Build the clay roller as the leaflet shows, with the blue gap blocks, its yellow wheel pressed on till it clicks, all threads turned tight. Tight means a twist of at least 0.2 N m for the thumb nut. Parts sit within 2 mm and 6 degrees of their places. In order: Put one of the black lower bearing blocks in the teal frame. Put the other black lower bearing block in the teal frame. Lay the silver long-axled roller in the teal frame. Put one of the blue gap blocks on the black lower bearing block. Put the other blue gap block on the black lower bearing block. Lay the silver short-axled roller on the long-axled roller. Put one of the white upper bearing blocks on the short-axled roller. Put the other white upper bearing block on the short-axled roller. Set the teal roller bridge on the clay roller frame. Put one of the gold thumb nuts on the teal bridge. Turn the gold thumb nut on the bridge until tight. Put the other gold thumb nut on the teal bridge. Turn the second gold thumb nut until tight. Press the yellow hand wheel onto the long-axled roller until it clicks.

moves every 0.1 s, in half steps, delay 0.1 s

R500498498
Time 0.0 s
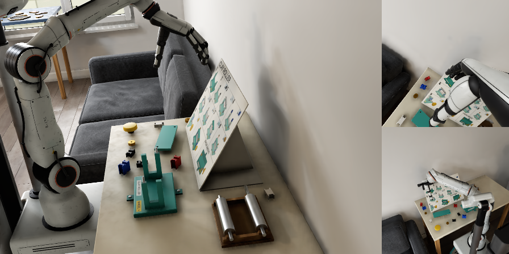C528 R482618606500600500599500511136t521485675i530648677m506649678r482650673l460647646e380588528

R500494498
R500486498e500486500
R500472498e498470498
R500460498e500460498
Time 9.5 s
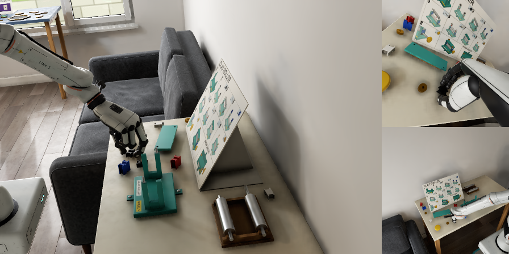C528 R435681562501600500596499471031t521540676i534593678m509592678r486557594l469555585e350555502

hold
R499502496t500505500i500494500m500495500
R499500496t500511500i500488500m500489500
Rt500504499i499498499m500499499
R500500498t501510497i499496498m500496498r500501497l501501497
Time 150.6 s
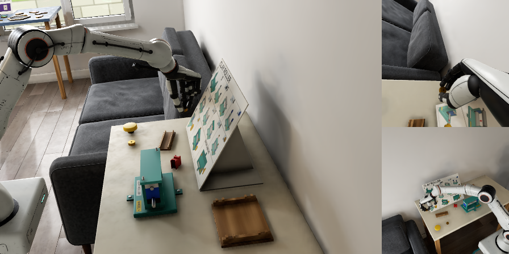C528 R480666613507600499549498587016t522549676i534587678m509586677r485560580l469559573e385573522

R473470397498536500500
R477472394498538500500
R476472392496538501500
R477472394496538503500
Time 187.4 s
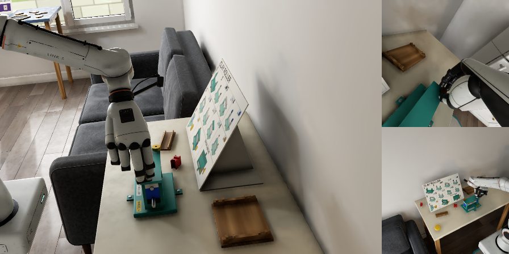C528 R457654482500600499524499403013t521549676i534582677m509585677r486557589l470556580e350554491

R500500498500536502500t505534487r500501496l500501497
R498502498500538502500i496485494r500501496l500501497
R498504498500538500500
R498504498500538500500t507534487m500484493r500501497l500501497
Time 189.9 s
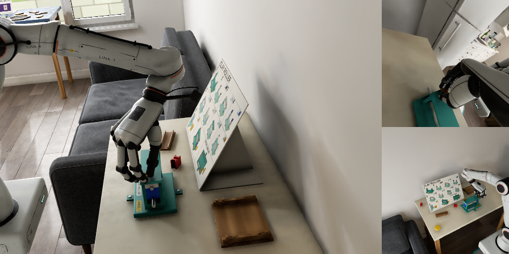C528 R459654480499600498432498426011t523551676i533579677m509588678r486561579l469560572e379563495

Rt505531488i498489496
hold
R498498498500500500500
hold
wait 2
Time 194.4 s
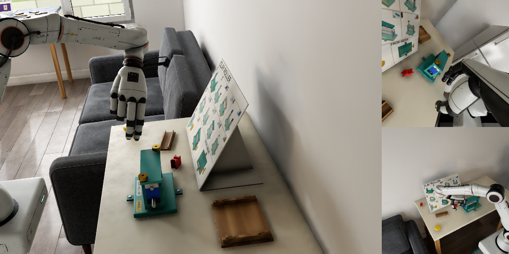C528 R443653547477596486516490402065t521523677i534609678m509610678r486557594l469555585e374566520

R481518587502468510500
R482516589501468508500
R480516589502466510500
R479516587502466510500
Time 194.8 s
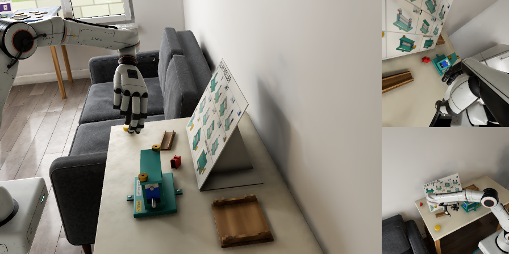C528 R438658567474594479541491409065t521523677i534609678m509610678r486557594l469555585e373572531

R480518589502466510500
R480518589502466510500
R480518589504466509500
R481518587503466508500
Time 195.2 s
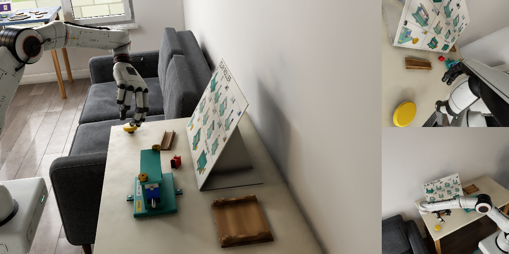C528 R433662586473592470564494424065t521523677i534609678m509610678r486557594l469555585e372579542

R481516585501466508500
R481516577499466508500
R485516553499468508500
R489514530499472506500
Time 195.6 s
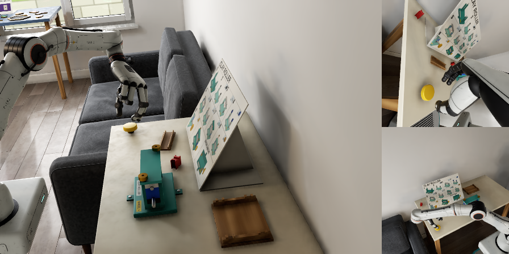C528 R429666604476589462582498443065t521523677i534609678m509610678r486557594l469555585e370588552

R495508515500480502500
R497504507500486500500
hold
R500498498502498500500
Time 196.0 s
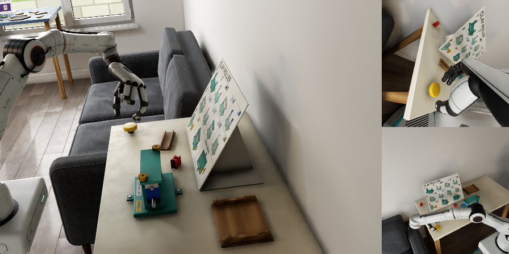C528 R428668609480587456591500458065t521523677i534609678m509610678r486557594l469555585e368589554

R500498498
hold
hold
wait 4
R499496496
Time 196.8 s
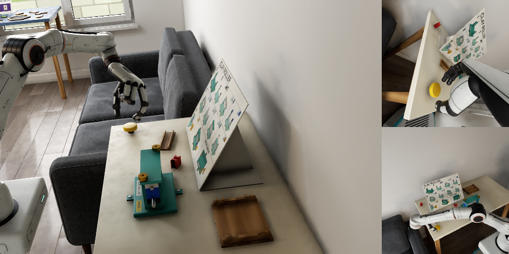C528 R428669609480588456591500459065t521523677i534609678m509610678r486557594l469555585e368589554

hold
hold
hold
R501516494
R504534489500498502500
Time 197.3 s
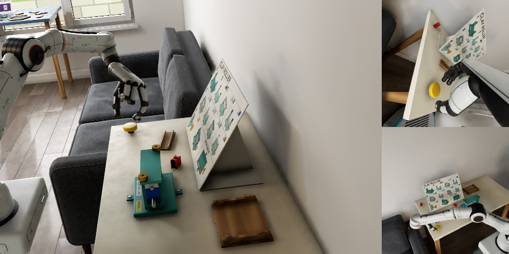C528 R428668609480588456591500459065t521523677i534609678m509610678r486557594l469555585e368588554

R504538491
R501530496500500500500
R498526498
R498524498
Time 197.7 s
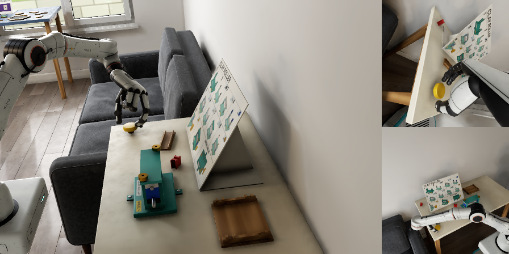C528 R429676608480587456591501459065t521523677i534609678m509610678r486557594l469555585e369590554

hold
R500502498
hold
hold
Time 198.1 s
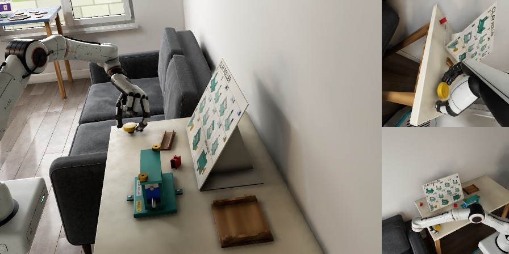C528 R429679608480587456591501459065t521523677i534609678m509610678r486557594l469555585e369591555

Rt500506500i500494500m500494500
Rt500511500i500488500m500488500
Rt500512500i500489500m500489500
Rt501505499i500497499m500497499r500500499l501501499
Rt501514497i499495498m500495497r500500496l501501497
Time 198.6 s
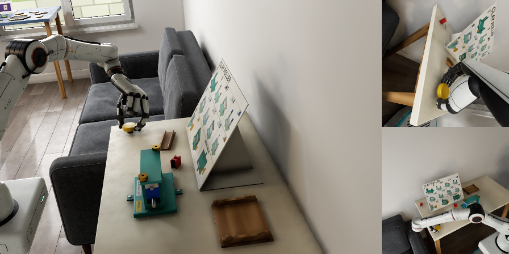C528 R429679608480587456591501459048t521531677i534600678m509600679r486557594l469555585e369591555

Rt502523494i498490497m500491496l501501496
Rt502523495i498489498m500490497r500500496l501501496
Rt502523495i499487498m500488497r500500496l501501496
Rt501523495r500500496
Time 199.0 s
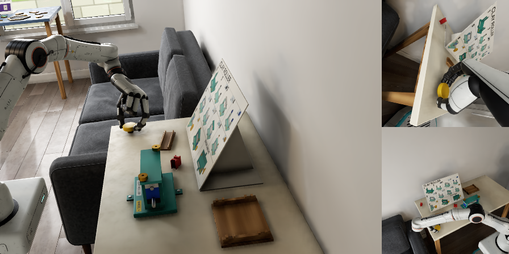C528 R429679608480587456591501459045t522533676i534600678m509600677r486557589l470557580e369591555

Rr500501496l500501497
Rr500501496l500501497
R500486498
R500464498t502524494r499501496l500501497
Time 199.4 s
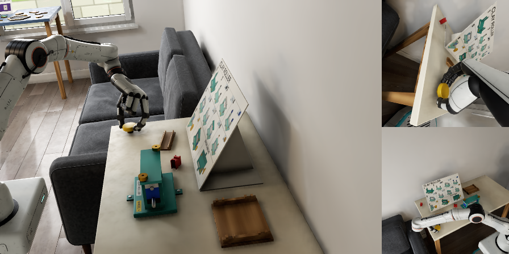C528 R429679608480587456591501459045t521533676i534599678m509599678r486558584l470558576e369591555

R504448487504498497500
R510442468509496496500
R521442447515492493500r500502498l500501499
R530450432518490489500
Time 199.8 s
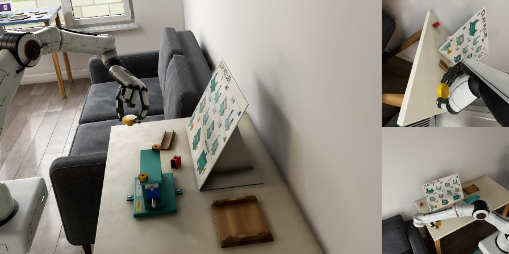C528 R431668604483590460592500461045t521533676i534599678m509599678r486559581l469559573e367583549

R537460422522490488500
R538460416526488487500
R539458414526486485500
R539458410526486485500
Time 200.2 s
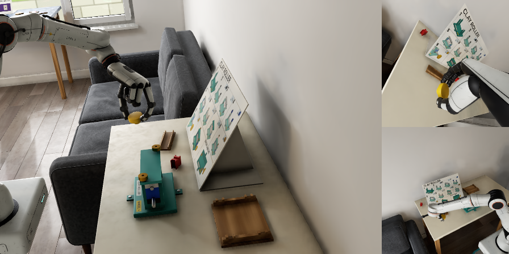C528 R440660587494597475595498470045t521533676i534599678m509599678r486560580l469560572e362565527

R542458405528488485500
R537460400530488486500
R528464395530486486500
R518470389532486488500
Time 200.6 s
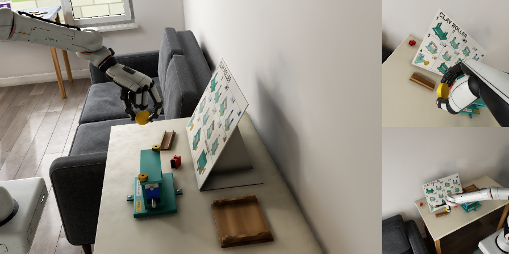C528 R449652568505600497598495480045t521533676i534599678m509599678r486560580l469560572e350555502

R511478390533486490500
R506484411527490493500
R504488432519494494500
R504490444515494495500
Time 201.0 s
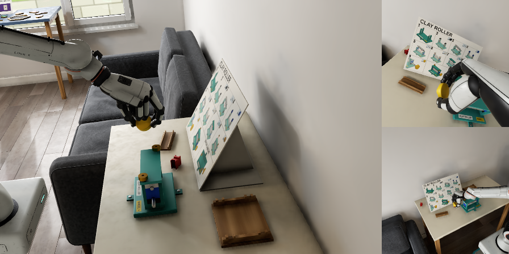C528 R452648549510597521599493488045t521533676i534599678m509599678r486560580l469560572e331554484

R503492447513494496500
R503492451513496496500
R503492459511496496500
R503492463510496498500
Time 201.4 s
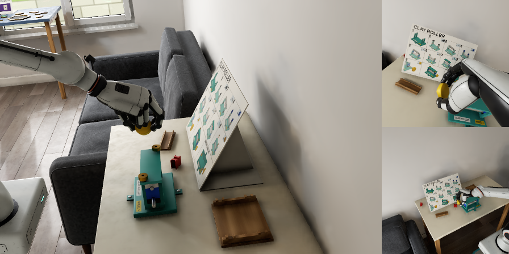C528 R452646539512594531599491492045t521533676i534599678m509599678r486560580l469560572e322555482

R503494463510496498500
R503494463510496498500
R502494465510496498500
R501494463510496498500
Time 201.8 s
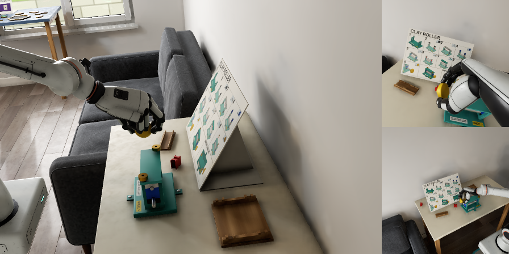C528 R453645531512591539599490494045t521533676i534599678m509599678r486560580l469560572e318556484

R503496459512496498500
R504494455514494498500
R505494450515494495500
R506492446517492495500
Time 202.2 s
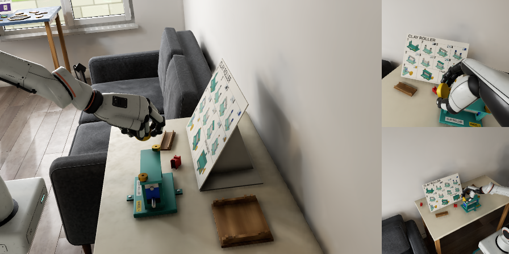C528 R454643522512587548599488497045t521533676i534599678m509599678r486560580l469560572e317556488

R506490432522490496500
R508490419524490496500
R508490411528488495500
R510490401531486494500
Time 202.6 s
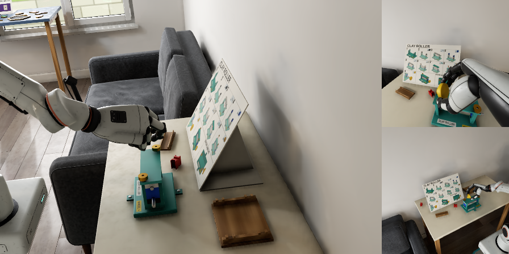C528 R455641508511577562599484502045t521533676i534599678m509599678r486560580l469560572e326554493

R511490392533484494500
R511492390533484494500
R511504392532486496500
R512528400528488497500
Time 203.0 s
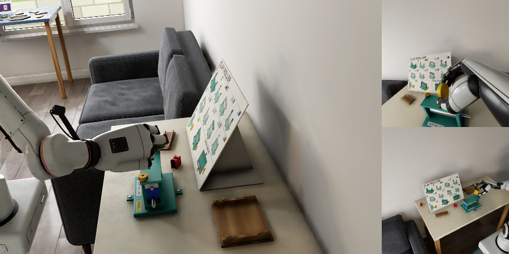C528 R458637485508559580597476507045t521533676i534599678m509599678r486560580l469560572e349554482

R513554414520490498500
R515578428510492500500
R514588441504496501500
R514592445503498504500
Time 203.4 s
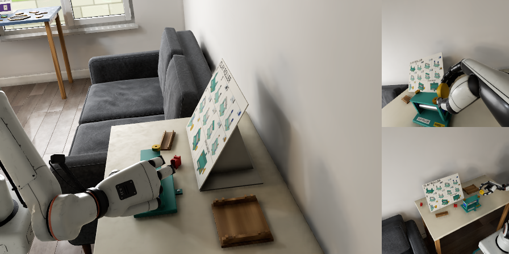C528 R461650467504549587596473510045t521533676i534599678m509599678r486560580l469560572e369563461

R511590451
R508584468500500500500
R504568489500500500500
R500544510
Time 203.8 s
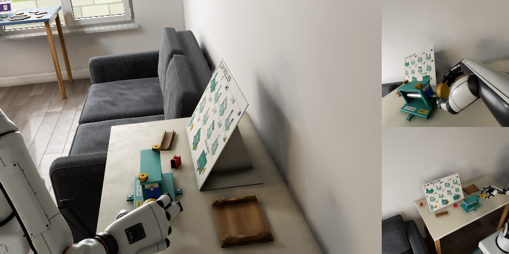C528 R464668457503547588596474510045t521533676i534599678m509599678r486560580l469560572e380575447

R498524521
R497510515
R497504507
hold
